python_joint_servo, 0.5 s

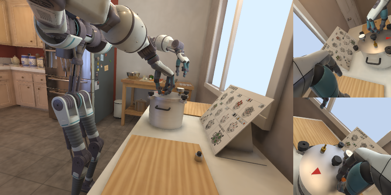R joints 104 54 -108 126 51 -56 62, 589 -117 1069, 1 -1 -100, 92 40 1, 6, tips 21 44 153, 34 67 153, 8 75 154. L joints 116 59 -113 101 108 -45 -18, 691 253 1151, -1 0 -100, -62 78 0, 37, tips 21 -19 154, 21 -97 155, 9 -55 93. Torso joints 560. Base. Camera 646 -895 1213, -18 96 -24, 98 20 8
right.servo_j([1.817, 0.941, -1.879, 2.192, 0.890, -0.976, 1.083])
right.gripper.move(0.006)
right.move_thumb(0.021, 0.044, 0.153)
right.move_index(0.034, 0.067, 0.153)
right.move_middle(0.008, 0.075, 0.154)
left.servo_j([2.031, 1.033, -1.979, 1.759, 1.890, -0.780, -0.306])
left.gripper.move(0.037)
left.move_thumb(0.021, -0.019, 0.154)
left.move_index(0.021, -0.097, 0.155)
left.move_middle(0.009, -0.055, 0.093)
torso.move(0.560)
base.move(0.000, 0.000, 0.000)

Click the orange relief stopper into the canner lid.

right.servo_j([1.842, 0.945, -1.861, 2.196, 0.935, -0.992, 1.063])
right.gripper.move(0.020)
right.move_thumb(0.021, 0.036, 0.153)
right.move_index(0.034, 0.078, 0.154)
right.move_middle(0.008, 0.083, 0.154)
left.servo_j([2.029, 1.033, -1.980, 1.758, 1.891, -0.779, -0.307])
left.gripper.move(0.036)
left.move_index(0.021, -0.096, 0.155)
left.move_middle(0.009, -0.054, 0.093)
